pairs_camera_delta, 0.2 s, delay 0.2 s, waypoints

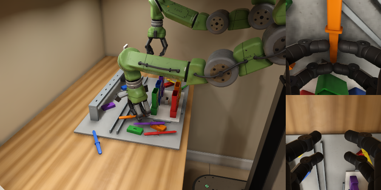R 73 -224 1234, 0 87 49, 97 11 -21, 32, tips 18 -24 147, 18 24 146, -18 24 147, -18 -24 147. L -9 85 934, 15 83 55, -42 -45 79, 9, tips 18 13 131, 18 -12 131, -18 -7 131, -18 7 131. Base. Camera 549, 0 -87 -49

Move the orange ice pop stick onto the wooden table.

R: position x=+0 y=+0 z=+1 rotation rx=+0.1 ry=+0.2 rz=+0.0 grip=+1 thumb thumb_x=+0 thumb_y=+0 thumb_z=+0 index index_x=+0 index_y=+0 index_z=+0 middle middle_x=+0 middle_y=+0 middle_z=+0 ring ring_x=+0 ring_y=+0 ring_z=+0 | L: position x=-1 y=-18 z=-12 rotation rx=-0.5 ry=-0.4 rz=-0.4 grip=-9 thumb thumb_x=+0 thumb_y=-6 thumb_z=-2 index index_x=+0 index_y=+8 index_z=-3 middle middle_x=+0 middle_y=+4 middle_z=-4 ring ring_x=+0 ring_y=-4 ring_z=-4 | base forward=-1 left=+0 turn_left=+0.0
